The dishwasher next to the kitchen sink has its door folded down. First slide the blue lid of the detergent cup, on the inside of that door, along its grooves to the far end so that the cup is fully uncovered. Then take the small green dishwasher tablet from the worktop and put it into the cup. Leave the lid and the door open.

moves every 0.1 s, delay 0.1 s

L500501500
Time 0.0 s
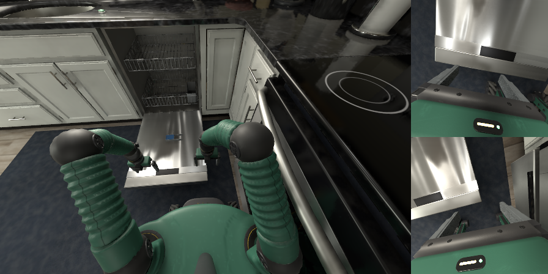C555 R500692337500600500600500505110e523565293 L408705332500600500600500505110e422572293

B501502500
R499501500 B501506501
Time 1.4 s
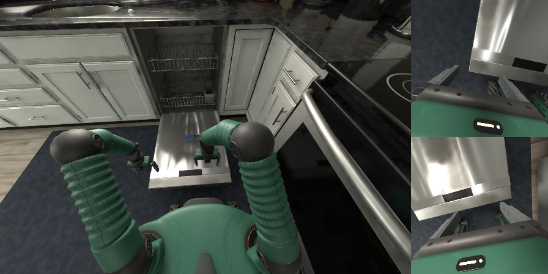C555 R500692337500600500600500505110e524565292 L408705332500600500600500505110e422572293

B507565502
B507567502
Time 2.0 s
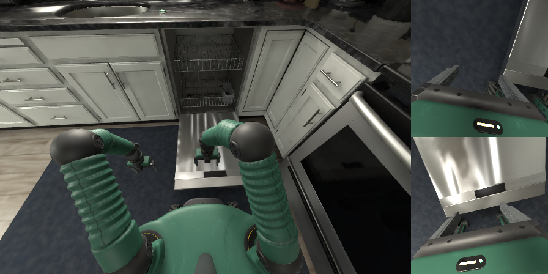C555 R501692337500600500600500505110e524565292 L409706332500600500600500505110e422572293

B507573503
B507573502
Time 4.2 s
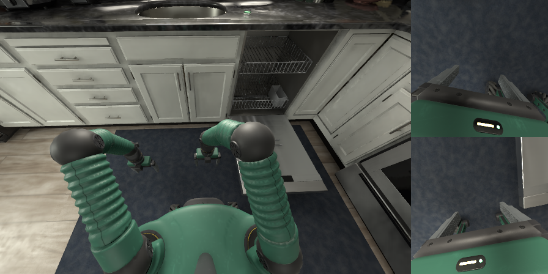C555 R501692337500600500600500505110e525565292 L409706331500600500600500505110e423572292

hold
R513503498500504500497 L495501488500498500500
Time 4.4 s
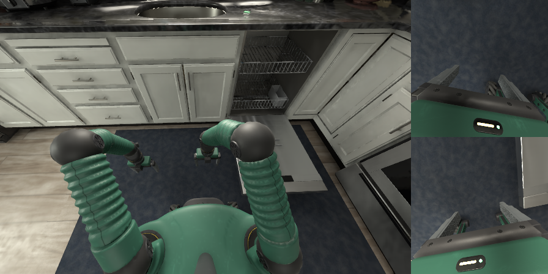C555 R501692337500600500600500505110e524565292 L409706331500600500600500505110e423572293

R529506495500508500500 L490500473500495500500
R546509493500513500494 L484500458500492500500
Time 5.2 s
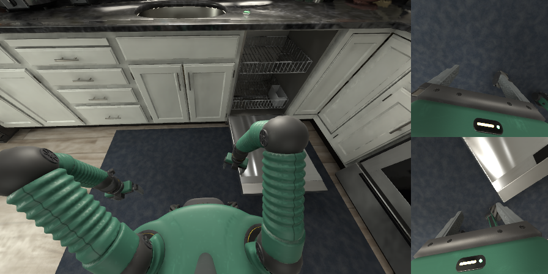C555 R547701329500600500591500458087e546564296 L391706289500600501595500532110e407564272

R564514473500520500497 L475500438499488500500
R561514469500520499500 L477500440499489500500
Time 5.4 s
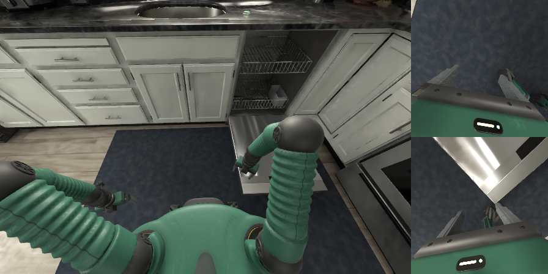C555 R557704325499600500586500449084e550564296 L387706279500600501592500539110e405563267

R559514465500519499500 L479501446500490500500
R556514461500519499500 L484501458500492500500
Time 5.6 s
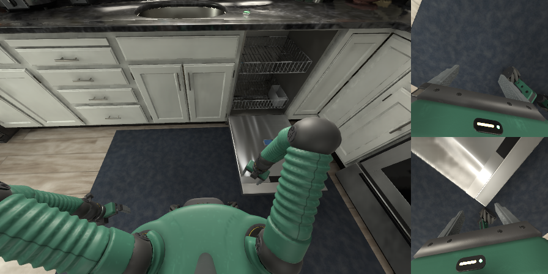C555 R573707316500600500575500434084e564565295 L381706264500600501588499547110e398563254

R552513456500519500496 L489500471499494500500
R548513452500518500500 L494500485
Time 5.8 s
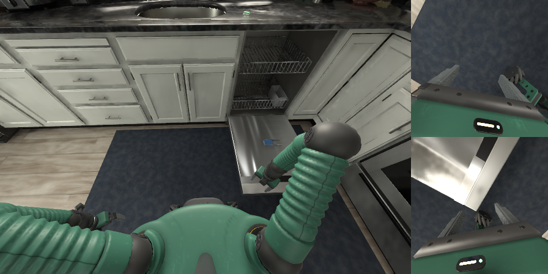C555 R581709309500600500567500426080e569566294 L379706259501600501586499551110e397563251

R546513449500518500500
R543513446500517499500
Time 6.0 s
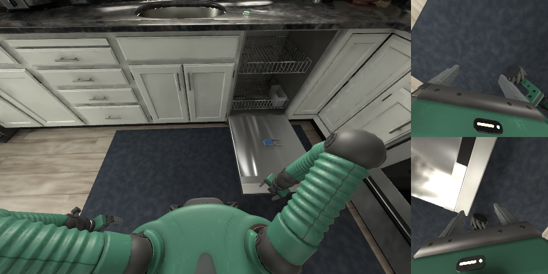C555 R591712299499600500557500418080e580567289 L378706256501600500585499552110e397563249

R539512443500516499500
R536511441500516500500
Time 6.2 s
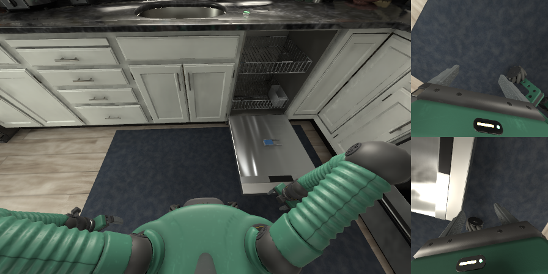C555 R602715284500600500544500410080e595570278 L378706256501600500585500552110e397563249

R536511441500516500500
R535512441500516499500
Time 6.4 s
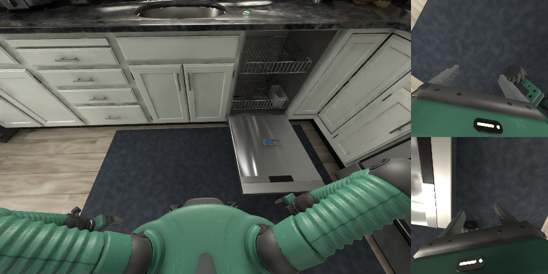C555 R610717272499600501533501406080e603572267 L378706256501600500585500552110e397563249

R534511441500516499500
R533510443499515500500
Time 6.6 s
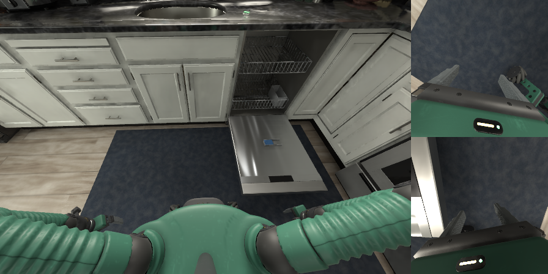C555 R617719259500600501522501402080e609575256 L378706256501600500585500552110e397563249

R531510447499514500500
R524508459500510499500
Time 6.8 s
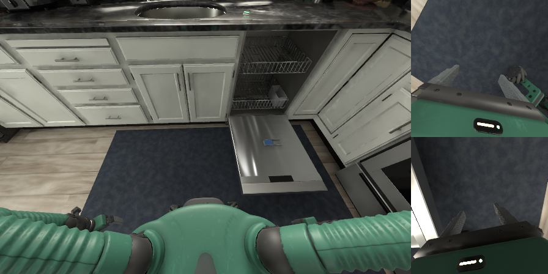C555 R623721248499600500511500401080e612577247 L378706257501600500585500552110e397563250

R516506473500507499500
R508503487
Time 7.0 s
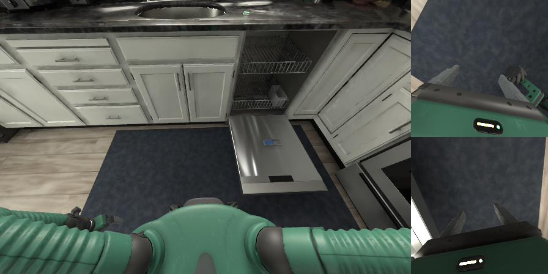C555 R627722242500600501506501400080e613579241 L378706257501600500585500552110e396563250

hold
hold
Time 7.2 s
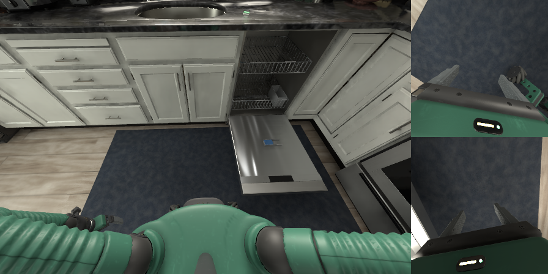C555 R628723241500600500505500400080e613579240 L378706257500600500585500552110e396563250

hold
R500501500
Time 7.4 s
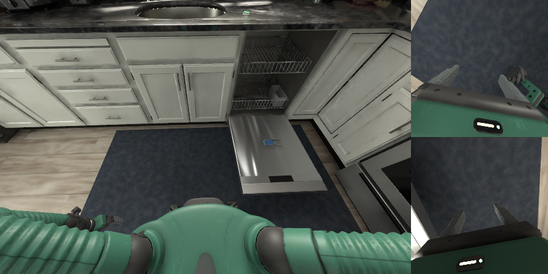C555 R628723241500600500505500400080e613579240 L378706257500600500585500552110e397563250

hold
R500502500 L500503500
hold
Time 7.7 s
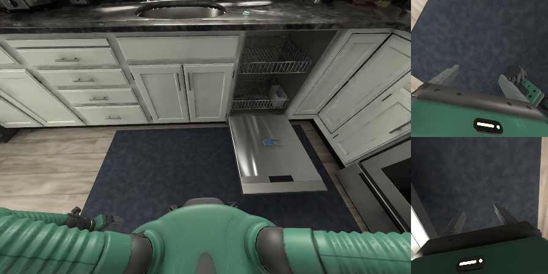C555 R628723241500600500505500400080e613579240 L378706257500600500585500552110e396563250

hold
hold
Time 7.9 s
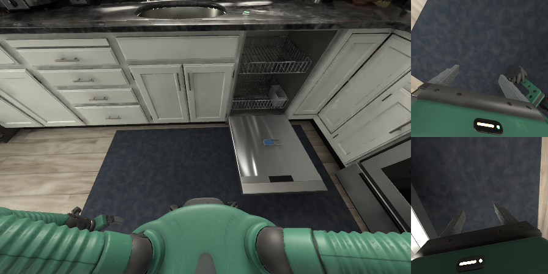C555 R628723241500600500505500400080e613579240 L378706257500600500585500552110e396563250

B502500500
B506500500
B512500500
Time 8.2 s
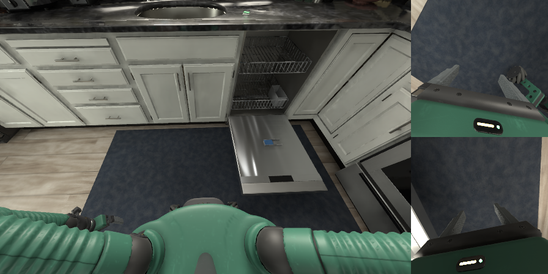C555 R628723241500600500505500400080e613579241 L378706257500600500585500552110e396564251

B519500500
B525500500
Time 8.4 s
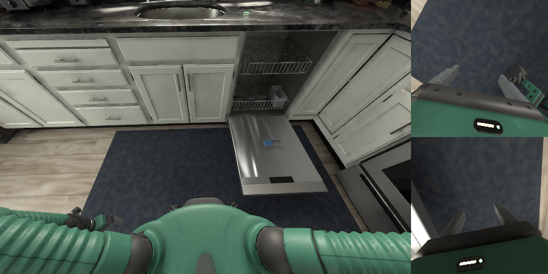C555 R628723241500600500505500400080e613579241 L378706257500600500585500552110e396564250

B532500499
B538500499
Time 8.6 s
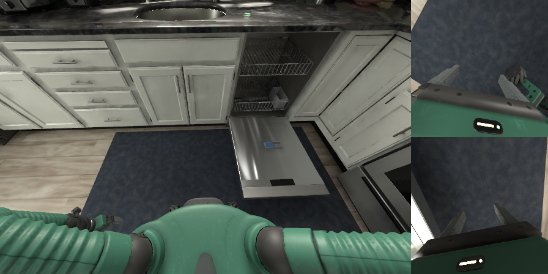C555 R628723241500600500505500400080e613579243 L378706257500600500585500552110e396564252

B543501500
B548501500
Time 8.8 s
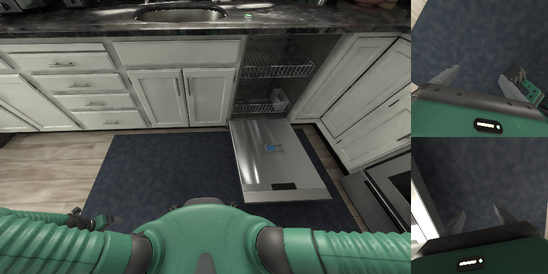C555 R628723241500600500505500400080e613579243 L378706257500600500585500552110e396563252

B553500499
B557500499
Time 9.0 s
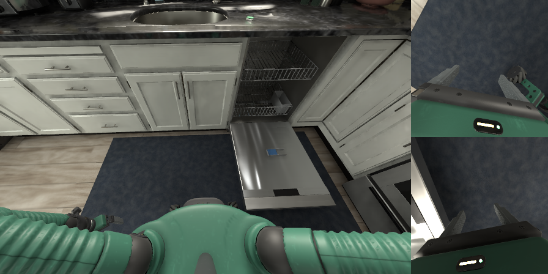C555 R628723241500600500505500400080e613579244 L378706257500600500585500552110e396564253

B561500499
B564500499
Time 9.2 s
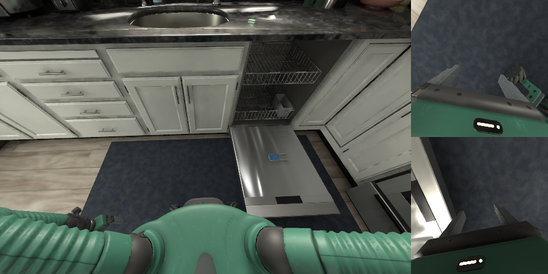C555 R628723241500600500505500400080e613579244 L378706257500600500585500552110e396563254

B567500499
B569500499
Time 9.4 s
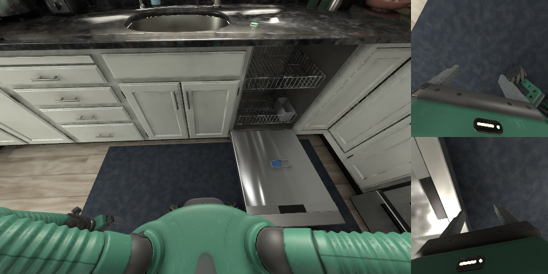C555 R628723241500600500505500400080e613579244 L378706257500600500585500552110e396563254

B571500499
B572500499
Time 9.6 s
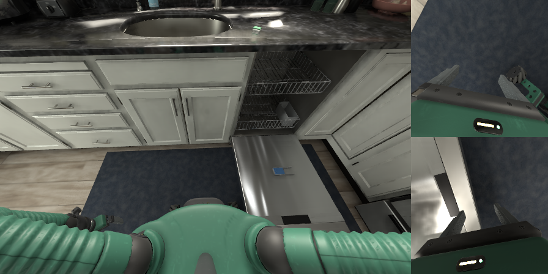C555 R628723241500600500505500400080e613579244 L378706257500600500585500552110e396563254

B572501499
B572501499
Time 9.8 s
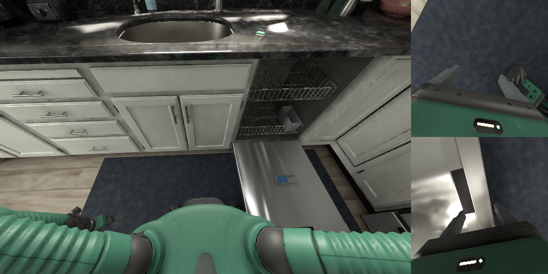C555 R628723241500600500505500400080e613579244 L378706257500600500585500552110e396563254

B571500500
B570500500
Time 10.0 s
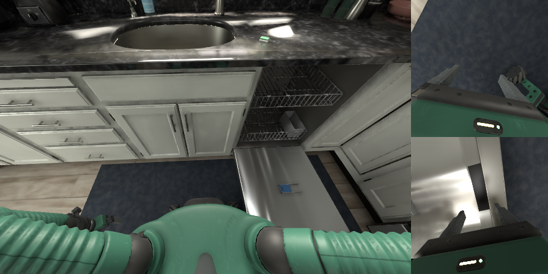C555 R628723241500600500505500400080e613579244 L378706257501600500585500552110e396563254

B567500499
B565500499
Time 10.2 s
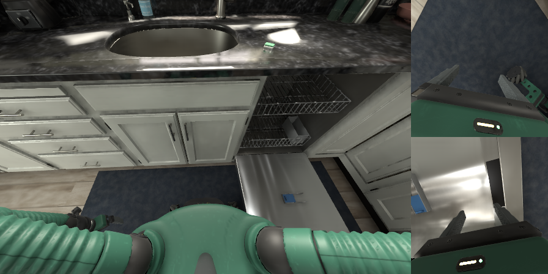C555 R628723241500600500505500400080e613579244 L378706257500600500585500552110e396563253

B562500499
B558501499
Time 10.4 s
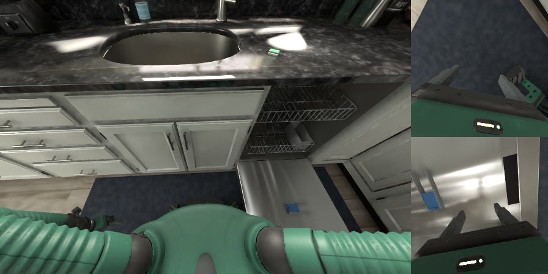C555 R628723241500600500505500400080e613579244 L378706257500600500585500552110e396563253

B553501499
B549500499
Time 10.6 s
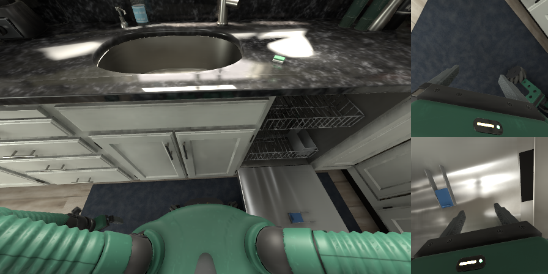C555 R628723240500600500505500400080e613579243 L378706256500600500585500552110e396563253

B544500500
B538500500
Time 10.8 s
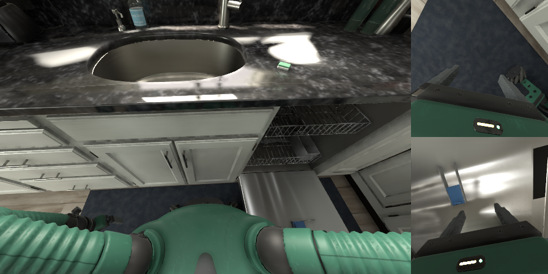C555 R628723240500600500505500400080e613579243 L378706256501600500585500552110e396563252

B533500499
B527500499
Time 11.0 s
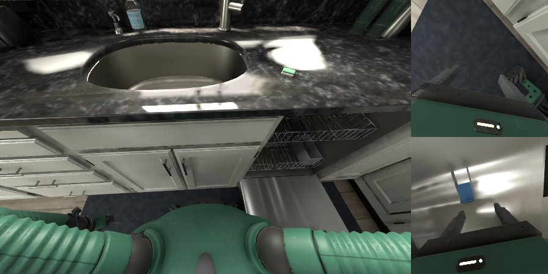C555 R628723240500600500505500400080e613579242 L378706256500600500585500552110e396563252

B520500500
B513500500
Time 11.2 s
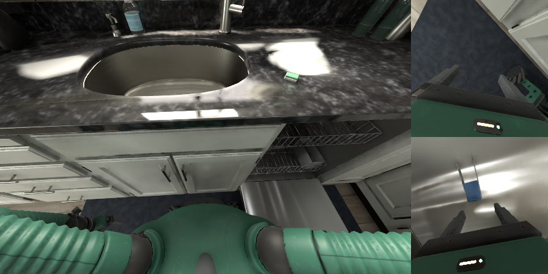C555 R628723240500600500505500400080e613579240 L378706256500600500585500552110e396563249

B507500500
hold
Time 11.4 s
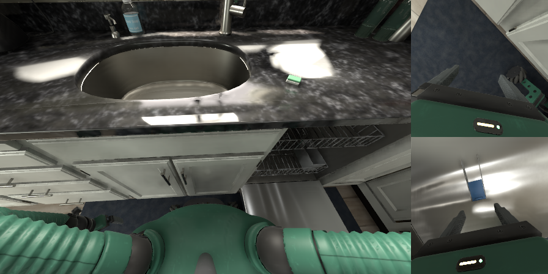C555 R628723240500600500505500400080e613579240 L378706256500600500585500552110e396563250

hold
hold
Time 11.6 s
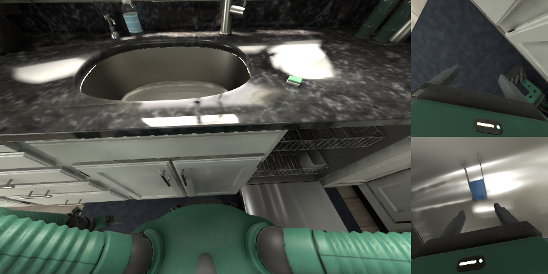C555 R628723241500600500505500400080e613579240 L378706257500600500585500552110e396563250

R499510499500500500460
R498520498500500500460
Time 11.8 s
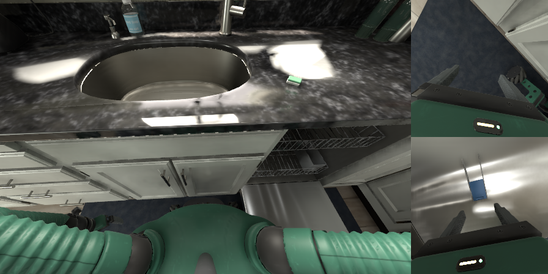C555 R628723241500600500505500400079e614580240 L378706257500600500585500552110e396563250

R497525497500500500460
R498525497500500500460
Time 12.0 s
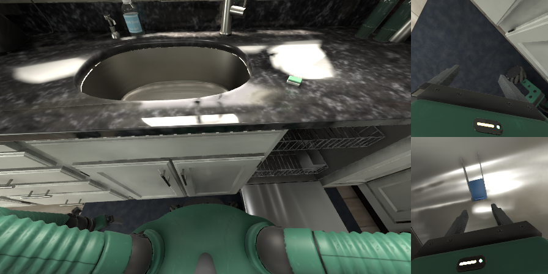C555 R627728240500600500505500400050e617585240 L378706257500600500585500552110e396563250

R497524498500500500460
R498524498500500500471
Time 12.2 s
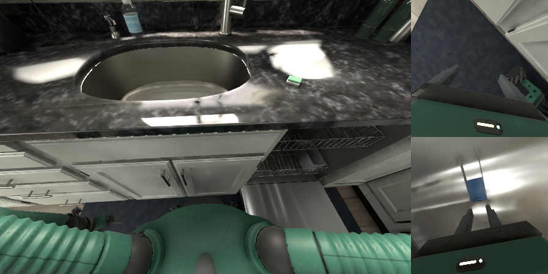C555 R627733240500600500505500400021e619590240 L378706257500600500585500552110e396563250

R501521498
R505517498
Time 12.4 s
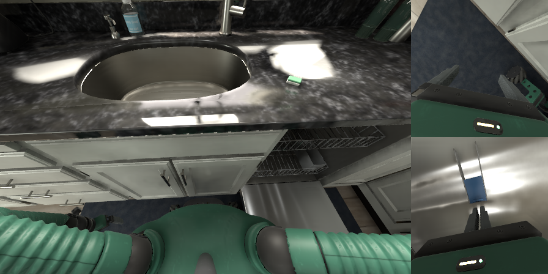C555 R626738239499600500505500400000e621594239 L378706257500600500585500552110e396564250

R509510500
R513504501
